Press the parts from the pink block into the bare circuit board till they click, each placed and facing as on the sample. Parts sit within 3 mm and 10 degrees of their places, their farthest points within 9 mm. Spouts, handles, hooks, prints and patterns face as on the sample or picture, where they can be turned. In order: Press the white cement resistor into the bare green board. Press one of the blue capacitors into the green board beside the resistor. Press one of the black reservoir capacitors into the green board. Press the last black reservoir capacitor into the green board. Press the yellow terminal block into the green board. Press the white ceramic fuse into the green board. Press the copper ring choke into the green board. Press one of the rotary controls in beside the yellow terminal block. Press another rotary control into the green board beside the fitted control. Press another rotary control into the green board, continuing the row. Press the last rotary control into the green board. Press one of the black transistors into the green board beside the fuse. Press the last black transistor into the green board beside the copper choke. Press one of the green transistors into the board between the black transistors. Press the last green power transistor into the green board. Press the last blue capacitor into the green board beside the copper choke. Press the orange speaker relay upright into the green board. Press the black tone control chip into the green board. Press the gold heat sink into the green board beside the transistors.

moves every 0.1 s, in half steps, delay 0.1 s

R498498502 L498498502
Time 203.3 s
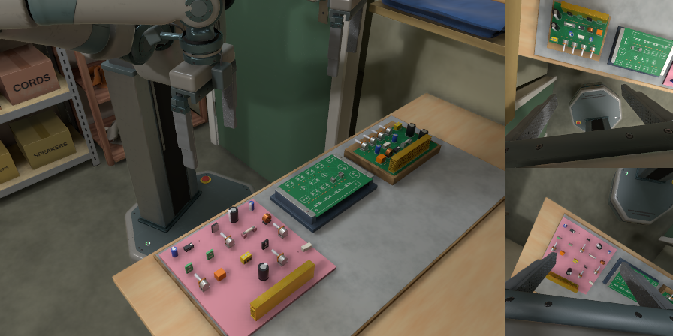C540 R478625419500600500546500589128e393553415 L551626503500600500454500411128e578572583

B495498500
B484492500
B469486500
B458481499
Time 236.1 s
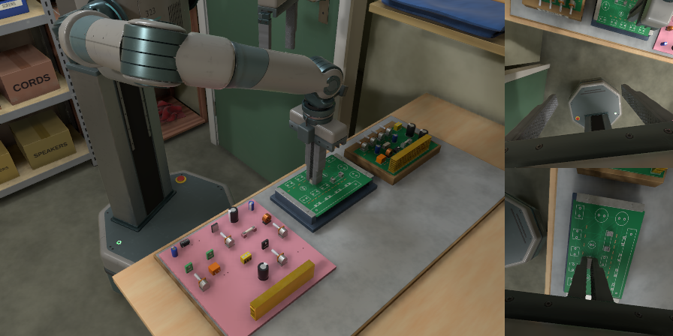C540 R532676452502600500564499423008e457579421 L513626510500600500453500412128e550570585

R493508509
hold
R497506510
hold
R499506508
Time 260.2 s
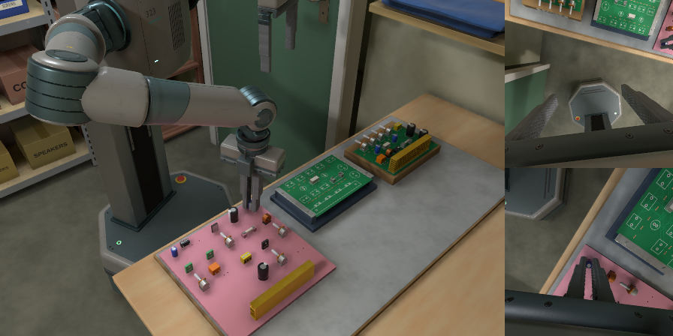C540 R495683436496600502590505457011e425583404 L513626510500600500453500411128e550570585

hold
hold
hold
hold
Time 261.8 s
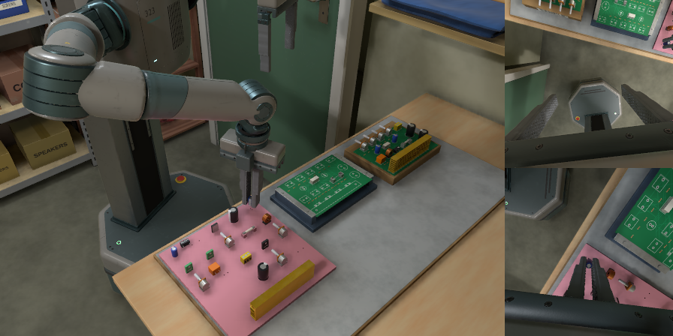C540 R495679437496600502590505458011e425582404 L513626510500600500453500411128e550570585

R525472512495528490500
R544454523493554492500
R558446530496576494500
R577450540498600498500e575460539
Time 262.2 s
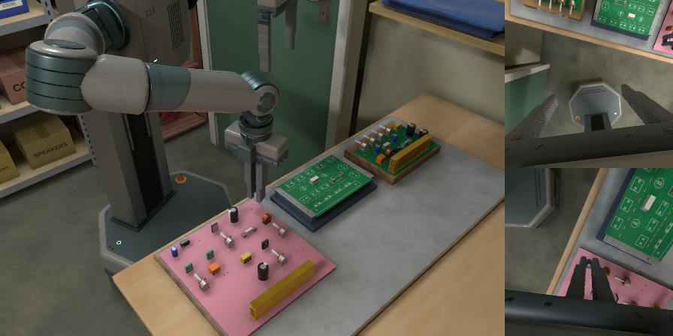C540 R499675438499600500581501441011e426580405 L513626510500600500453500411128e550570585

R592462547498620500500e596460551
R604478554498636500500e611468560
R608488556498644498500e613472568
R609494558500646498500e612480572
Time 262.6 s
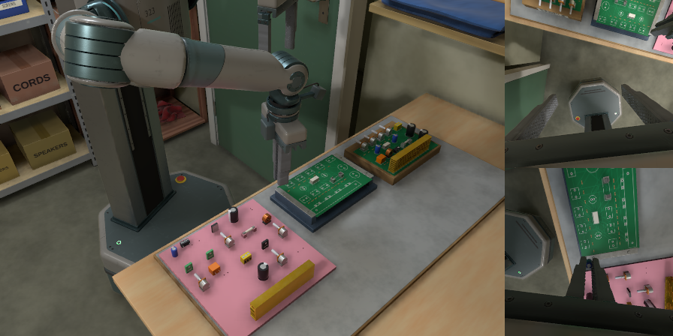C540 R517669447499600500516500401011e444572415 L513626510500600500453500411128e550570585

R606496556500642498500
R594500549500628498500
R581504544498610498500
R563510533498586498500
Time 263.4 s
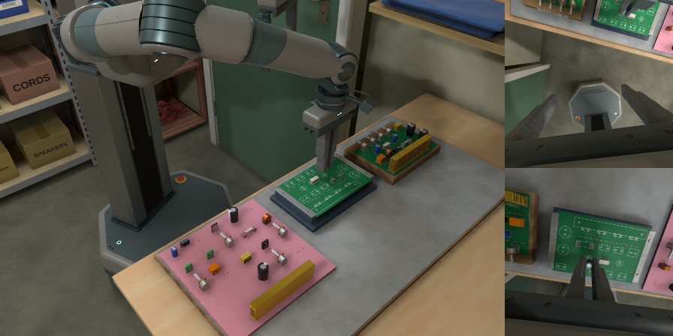C540 R539672458500600500425500434011e465571430 L513626510500600500453500412128e550570585

hold
hold
R498504502
R498510502
R498514502
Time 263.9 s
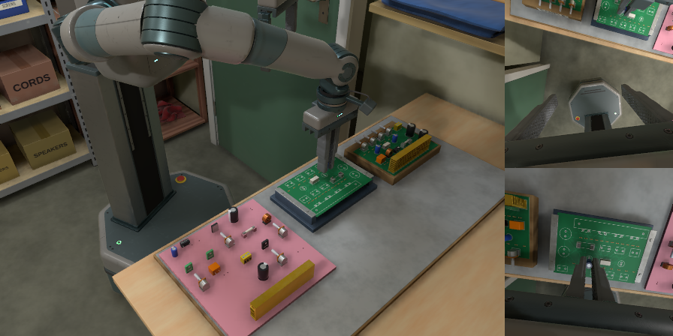C540 R539673458500600500424500435011e466571430 L513626510500600500453500411128e550570585

R498514502e508522497
R498512502e506526494
R498510502e503530490
R496510502
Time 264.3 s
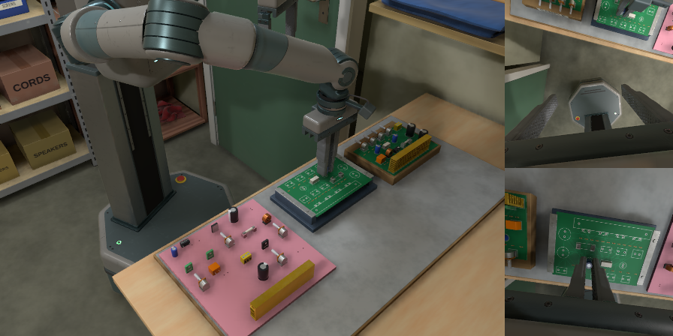C540 R539675458500600500424500435011e466573430 L513626510500600500453500411128e550570585

R498508502
hold
hold
hold
hold
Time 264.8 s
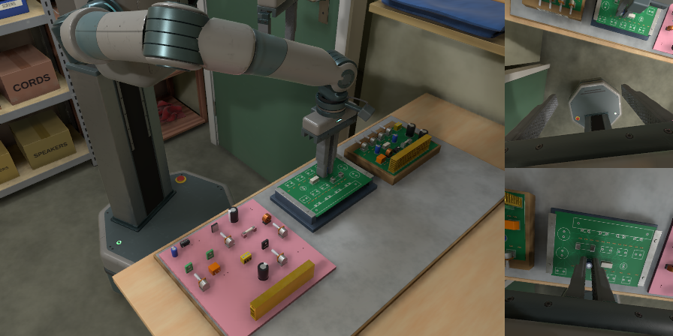C540 R539676458500600500424500435011e466576429 L513626510500600500453500411128e550570585

hold
R498508502
R498514502
R498518502
R498524502
R498526502
R498526502
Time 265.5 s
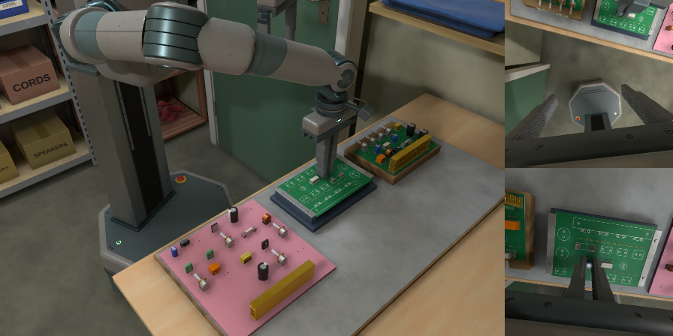C540 R539676458500600500424500435011e466576429 L512626510500600500453500412128e550570585

R498526502
hold
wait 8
R498514502
R498504502
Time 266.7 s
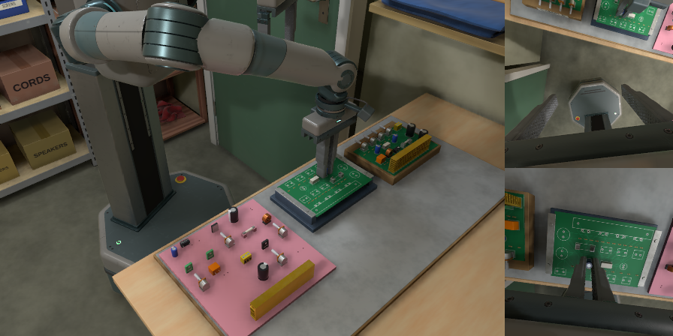C540 R539676458500600500424500435011e466576429 L512626510500600500453500411128e550571585

R498500502
R498500502500500500510
R498498502500500500508
hold
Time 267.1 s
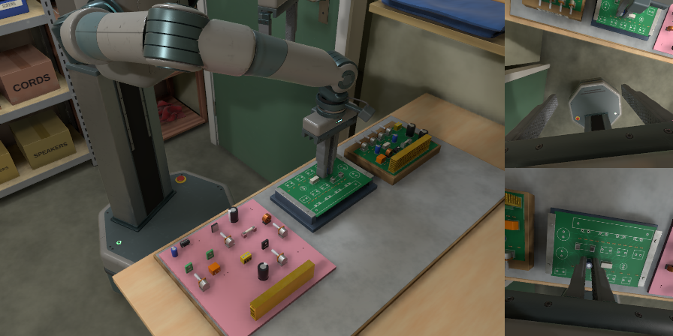C540 R539676458500600500424500435021e466576429 L513626510500600500453500411128e550570585

R498496502
R498496502
R498488502
R498476502
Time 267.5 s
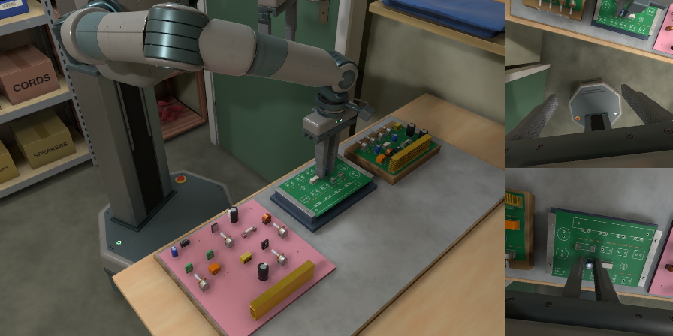C540 R539676458500600500424500435019e466576429 L513626510500600500453500412128e550570585

R498462502
R496456500500498500500
R488462495500488500500
R475474488500476500500
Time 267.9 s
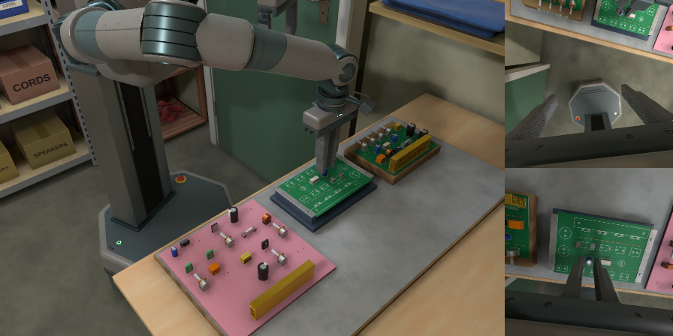C540 R539671458500600500424500435019e464573428 L513626510500600500453500412128e550570585

R452486475500454500500
R431494463500434500514
R404496449500408500500e417508436
R385498438500388500500e396512427
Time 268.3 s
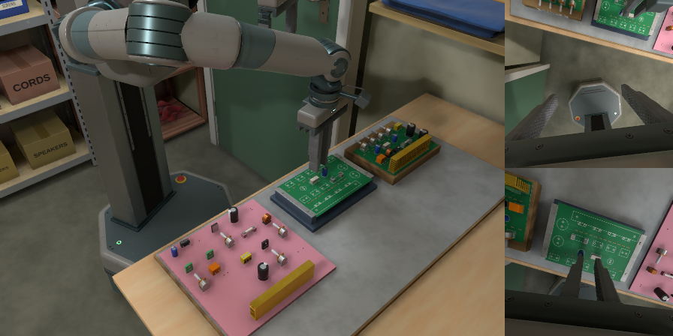C540 R531669454500600500445500417033e455573421 L513626510500600500453500412128e550570585

R371498431500372500500e378518423
R362498428500364502500e366526424
R360498426500362502500e358530430
R364500428500366502500e357536438
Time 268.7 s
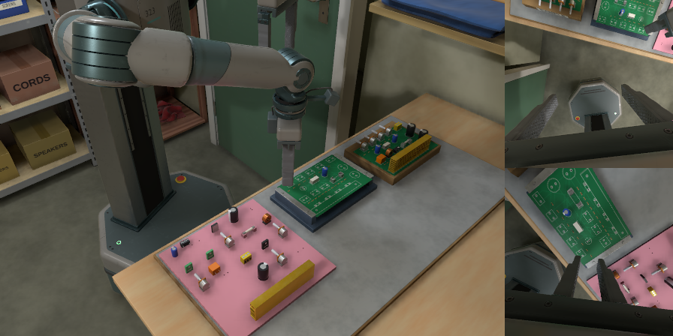C540 R510668442500600500512500401033e433575408 L513626510500600500453500412128e550570585

R377510437500380502500e370536451
R394520446500396502500e391538464
R419528460500418502500e420534476
R442526470500440502500
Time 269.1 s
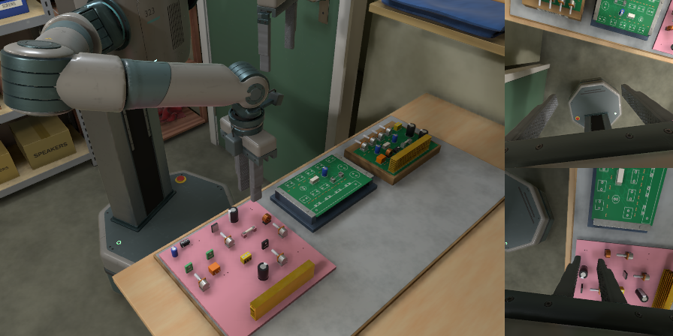C540 R491670431501600500571500430033e412581401 L512626510500600500453500411128e550570585

R465518485500464502500
hold
hold
hold
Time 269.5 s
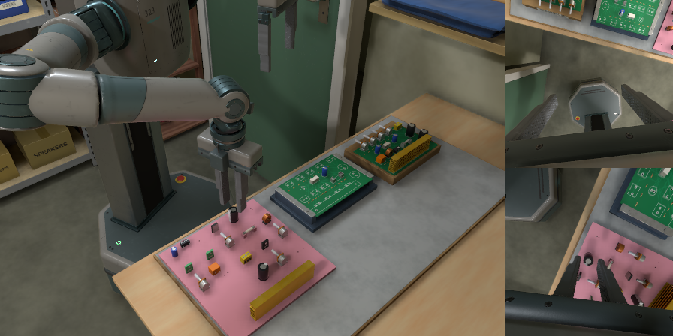C540 R485674428500600500584500446033e408584400 L513626510500600500453500411128e550570585

R498498502
hold
R498506502
R500518502
R500530502
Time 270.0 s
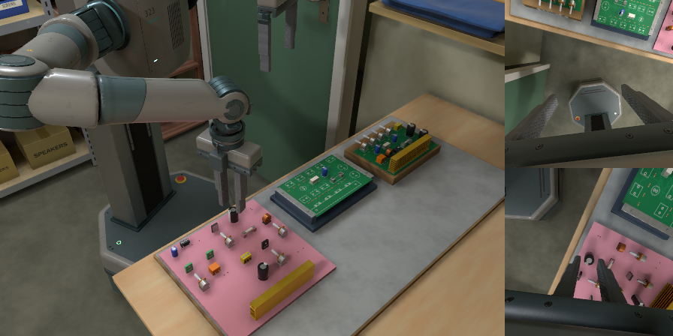C540 R485674428500600500584501446033e408584400 L513626510500600500453500412128e550570585

R500534502
R498530502
R498522502
R500514502500498498500
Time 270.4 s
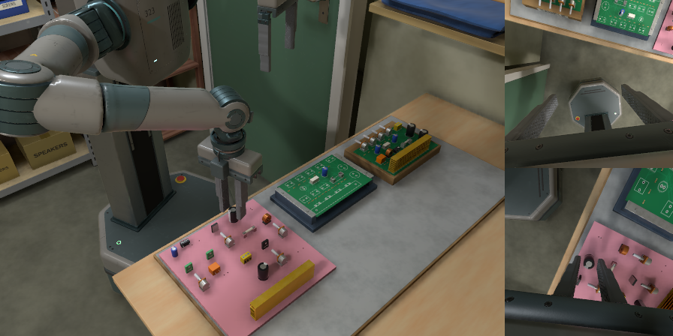C540 R485680428499600500584501446033e409587400 L513626510500600500453500411128e550570585

hold
hold
hold
R498498502498500500467
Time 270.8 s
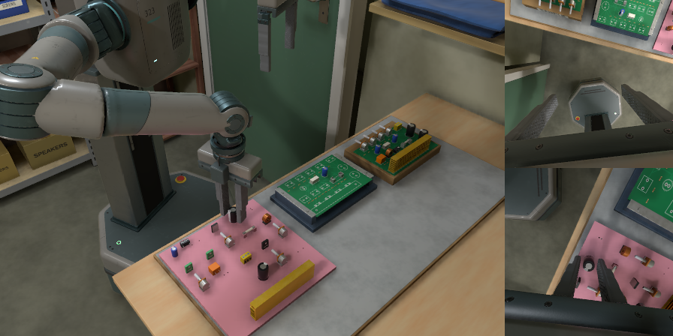C540 R485681428500600500585500447033e409587400 L513626510500600500453500412128e550570585

hold
hold
hold
hold
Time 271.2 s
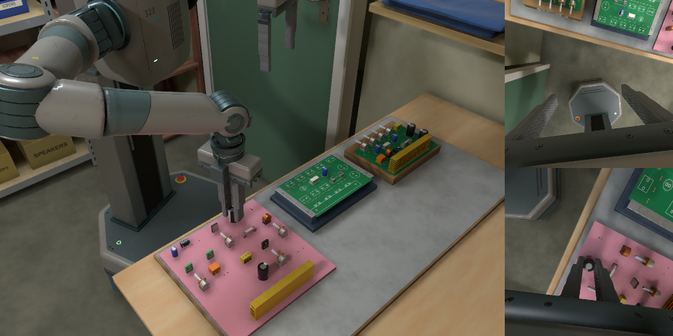C540 R485681428500600500585500447020e409587400 L513626510500600500453500411128e550570585

hold
hold
hold
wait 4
R498488502504500506500
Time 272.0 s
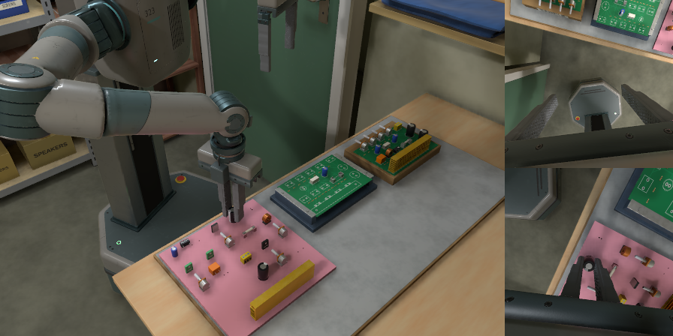C540 R485681428500600500585500447020e409587400 L513626510500600500453500411128e550570585

R500480502507500510500
R498478502
R498476504
hold
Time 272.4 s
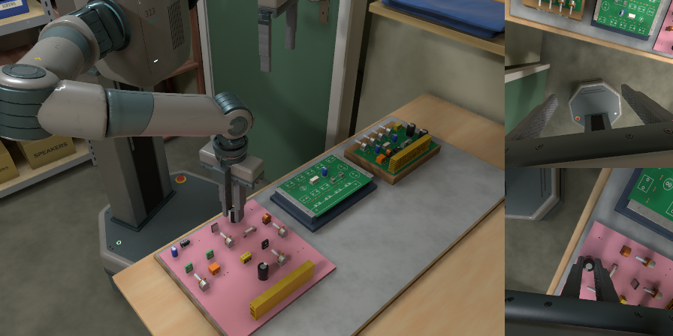C540 R485681428497600502585504447020e410587400 L513626510500600500453500411128e550570585

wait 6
R498476504
R498474504
hold
hold
hold
hold
R498474504
hold
hold
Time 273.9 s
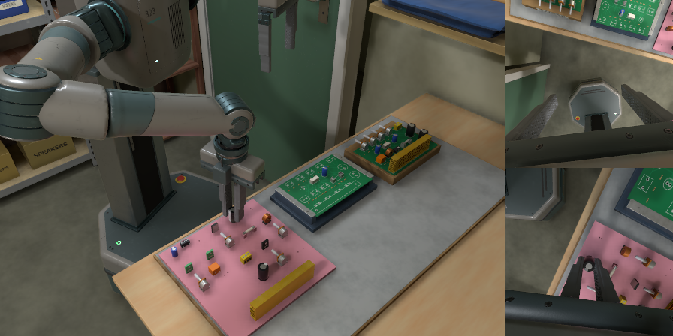C540 R485681428497600502585504447020e411587400 L513626510500600500453500411128e550570586

hold
hold
R498474504
hold
R498472504
hold
hold
hold
hold
hold
hold
hold
hold
hold
hold
hold
hold
R498472504
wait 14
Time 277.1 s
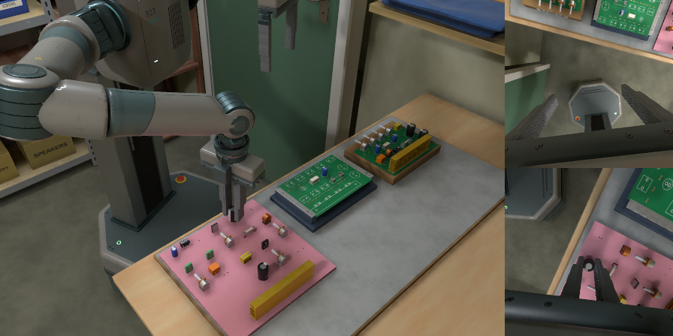C540 R485681428496600502585504447020e410587400 L513626510500600500453500411128e550570586

hold
hold
R500494500
hold
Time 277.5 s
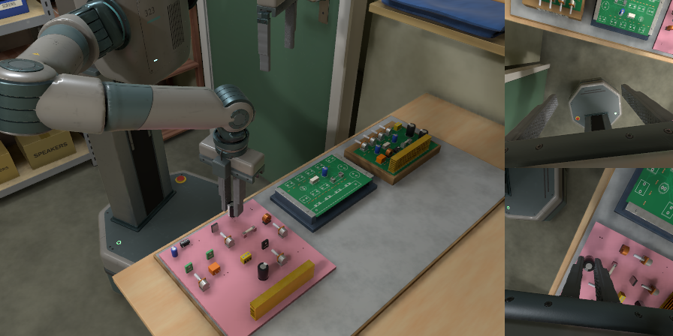C540 R484677429496600503585505447020e410586400 L512626511500600500453500412128e550570585

hold
hold
hold
hold
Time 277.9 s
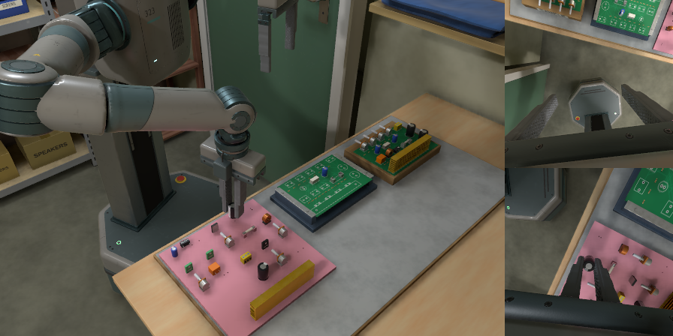C540 R485678428496600503585505447020e411586400 L513626510500600500453500412128e550570585

hold
R513484509498508496500e512486505
R529470518493518492500
R552450530493530492500
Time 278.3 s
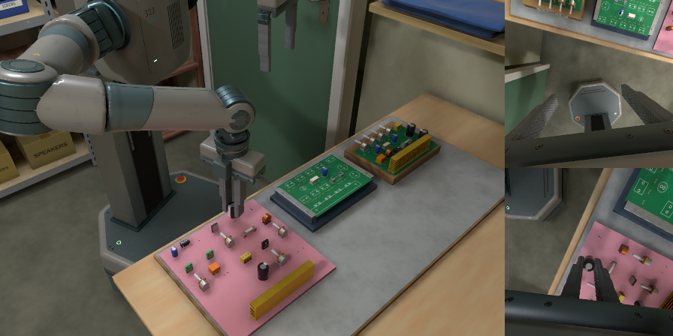C540 R485677428496600503584505446020e411585400 L513626510500600500453500411128e550571585

R571438543496542494500
R594434555498556498500
R613440568500566500500e622452547
R628458577500576500500e639456560
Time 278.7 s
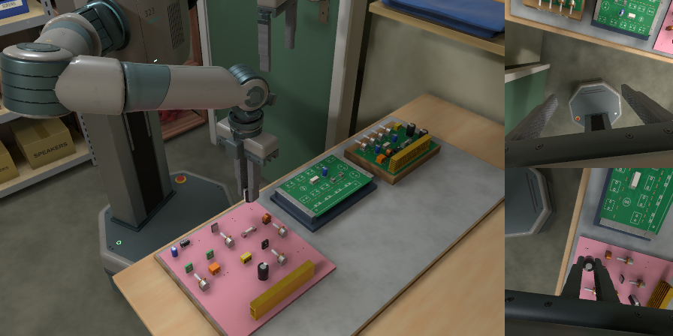C540 R498668435500600500567500426020e425577405 L513626510500600500453500411128e550570585

R636474582498580498500
R641488584498582498500
R641494584498584498500
R638496582500582498500
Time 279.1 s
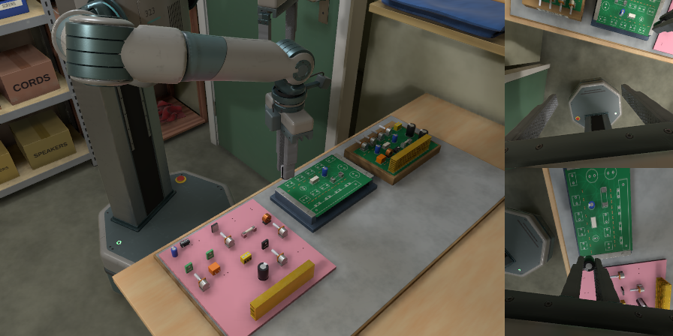C540 R521664448499600500528500404020e449572417 L513626510500600500453500411128e550570585

R632498578500580498500e627502595
R617504570500570498500
R601508559500560498500
R578516546500546498500
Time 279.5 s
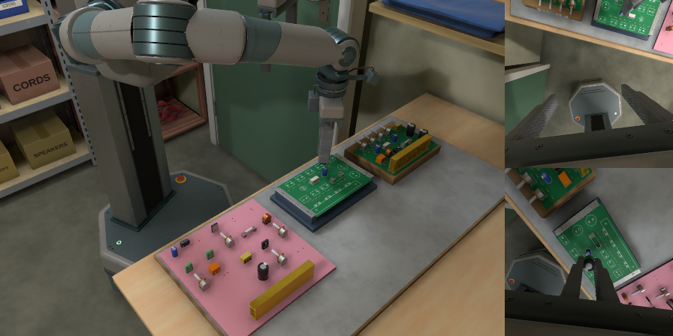C540 R540664459498600500489500401020e464572429 L513626510500600500453500412128e550570585

R557518534500534498500
R534514520498520498500
hold
R502502504500504498500
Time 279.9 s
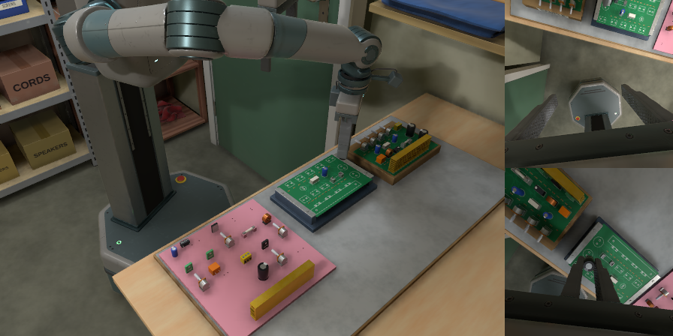C540 R551667465499600500467500406020e474575438 L513626510500600500453500412128e550570585

R498498502
hold
hold
R498506500
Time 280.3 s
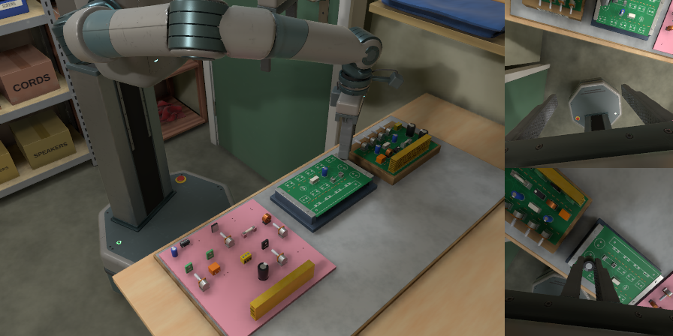C540 R551667465500600500466500406020e474575438 L513626510500600500453500412128e550570585

R498514500
R498522500
R498524500
R498522500
